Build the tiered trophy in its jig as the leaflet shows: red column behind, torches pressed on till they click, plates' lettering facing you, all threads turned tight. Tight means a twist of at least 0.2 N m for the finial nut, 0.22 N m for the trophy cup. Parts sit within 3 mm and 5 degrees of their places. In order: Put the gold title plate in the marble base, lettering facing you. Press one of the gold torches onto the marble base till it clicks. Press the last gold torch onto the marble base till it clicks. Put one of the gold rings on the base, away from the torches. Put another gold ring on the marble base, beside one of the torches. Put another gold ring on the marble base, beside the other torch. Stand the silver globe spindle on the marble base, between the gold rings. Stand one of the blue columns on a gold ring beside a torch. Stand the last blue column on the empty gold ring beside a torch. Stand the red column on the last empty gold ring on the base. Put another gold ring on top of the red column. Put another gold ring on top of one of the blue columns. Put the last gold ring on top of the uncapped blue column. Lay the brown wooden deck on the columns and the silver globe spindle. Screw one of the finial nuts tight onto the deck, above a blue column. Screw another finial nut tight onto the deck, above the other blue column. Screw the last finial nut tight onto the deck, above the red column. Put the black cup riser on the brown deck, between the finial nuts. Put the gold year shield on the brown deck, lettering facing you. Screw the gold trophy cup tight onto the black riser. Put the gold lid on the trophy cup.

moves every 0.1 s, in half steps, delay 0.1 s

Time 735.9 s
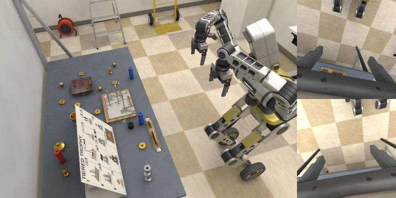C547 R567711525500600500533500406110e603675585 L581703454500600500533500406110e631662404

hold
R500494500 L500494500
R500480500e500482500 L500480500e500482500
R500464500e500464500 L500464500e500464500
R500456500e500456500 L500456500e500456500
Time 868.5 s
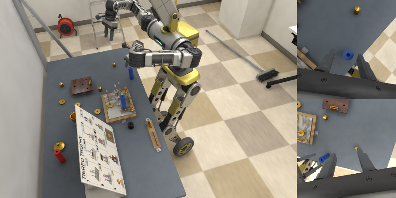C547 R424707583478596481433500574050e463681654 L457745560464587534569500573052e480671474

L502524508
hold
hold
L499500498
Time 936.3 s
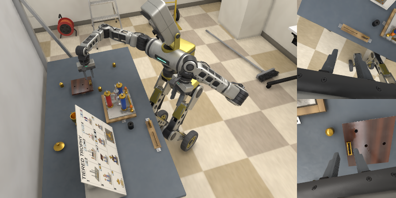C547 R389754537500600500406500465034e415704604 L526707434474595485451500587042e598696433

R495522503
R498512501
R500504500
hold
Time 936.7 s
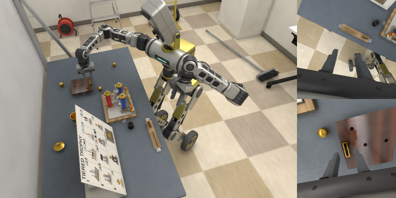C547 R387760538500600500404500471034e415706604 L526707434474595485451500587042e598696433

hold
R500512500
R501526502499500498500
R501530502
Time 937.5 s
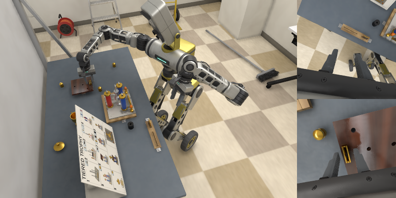C547 R387767538500600500404500471034e415707604 L526707434474595485451500587042e598696433

hold
R500500500500502500466
hold
hold
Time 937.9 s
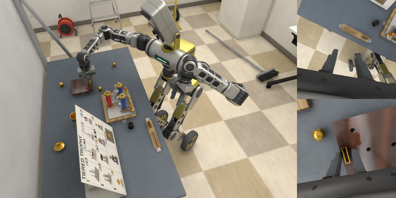C547 R387767538500600500404500472013e415707604 L526707434474595485451500587042e598696433

hold
hold
hold
R502478499
R504454498
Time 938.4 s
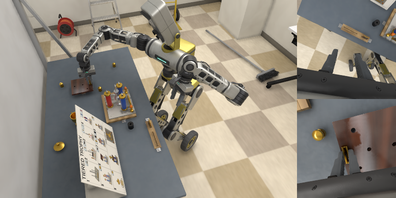C547 R387766538501600500404501472012e415707604 L526707434474595485451500587042e598696433

R516432488
R533422477
R551420467
R561426462
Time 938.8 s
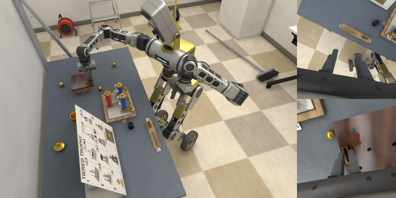C547 R392752535500600500404500472012e415705604 L526707434474595485451500587042e598696433

R564430458e492468470
R564430458e493462461
R566432457e493462459
R569434458
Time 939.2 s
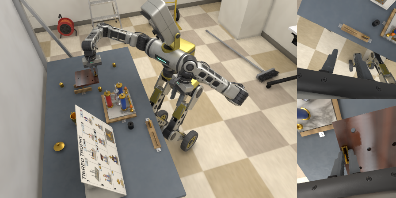C547 R406736526500600500404500472012e413698597 L526707434474595485451500587042e598696433

R571440455
R574446451
R578458449
R581468448
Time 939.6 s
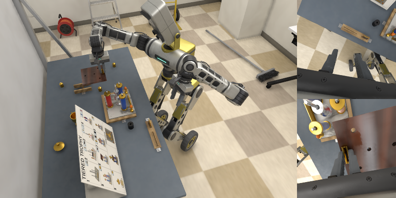C547 R422724515500600500404500472012e412690586 L526707434474595485451500587042e598696433

R585482446e508464434
R587492445e514464431
R587492445e516468428
R581492448e521472428
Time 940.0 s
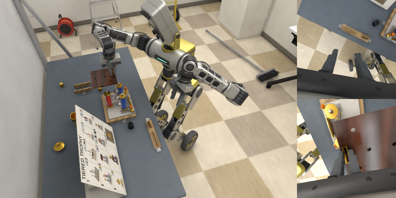C547 R441720504500600500404500472012e414682571 L526707434474595485451500587042e598696433

R565502460e519482442
R546516471e512494461
R524520484e504502480
R506518495e499504494
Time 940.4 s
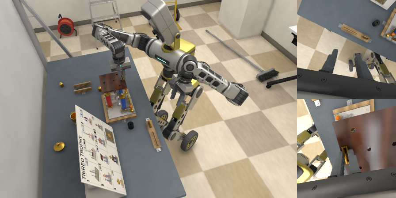C547 R454722495500600500404500472012e418678558 L526707434474595485451500587042e598696433

R500510500
hold
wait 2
R500502500
R500506500
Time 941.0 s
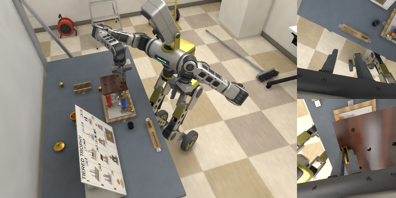C547 R454724495501600500404500472012e418679557 L526707434474595485451500587042e598696433

R500510500499500503500
R498510501
R500510500
R500510500
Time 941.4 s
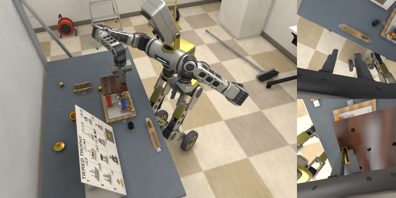C547 R454726495500600499404499472012e417680557 L526707434474595485451500587042e598696433

R500510500
R500510500
R500510500
R500510500
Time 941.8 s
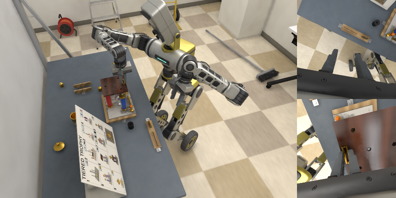C547 R454729495500600499404499472012e417681557 L526707434474595485451500587042e598696433

R500510500
R500510500
R500512500
R500512500
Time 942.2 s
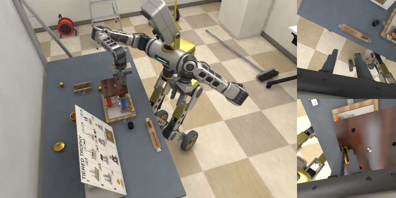C547 R454731495500600499404500472012e417682557 L526707434474595485451500587042e598696433

R500510500
R500510500
R500510500
R500510500
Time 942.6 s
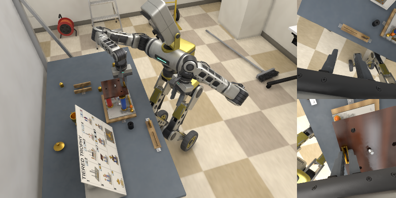C547 R455734495500600499404500472012e416683556 L526707434474595485451500587042e598696433

R500510500
R498510501
R498510501
R500510500
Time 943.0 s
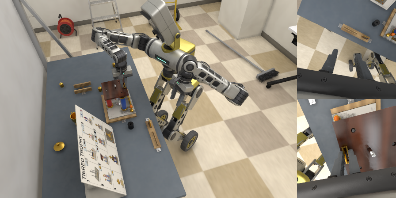C547 R454736495500600499404499472012e416684556 L526707434474595485451500587042e598696433

R502510499
R500510500
R500508500
hold
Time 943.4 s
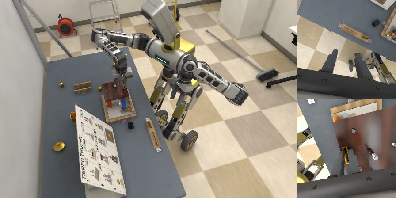C547 R454739495500600499404500472012e415686556 L526707434474595485451500587042e598696433

hold
hold
R500500500500500500511
hold
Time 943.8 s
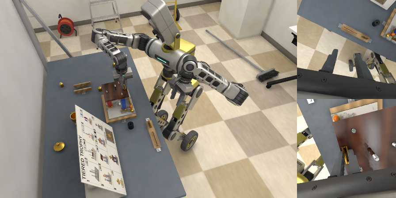C547 R455739495500600499404500472012e415686556 L526707434474595485451500587042e598696433

hold
hold
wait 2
R498478501500498500500
R495456509500496500524
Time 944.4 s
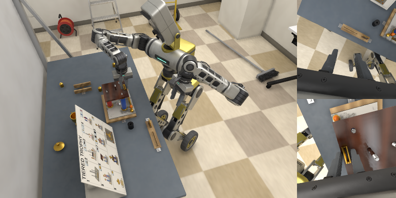C547 R454739495500600500404500472023e415686556 L526707434474595485451500587042e598696433

R484460532500486500500
R473474555500474500500
R467488569500466500500e485510576
R464496573500464500500
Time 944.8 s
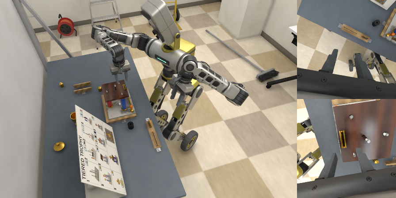C547 R450731504500600499409499459047e414684564 L526707434474595485451500587042e598696433

R461500572502464499500
R458502565502464499500
R451500555503464501500
R442500541501464502500
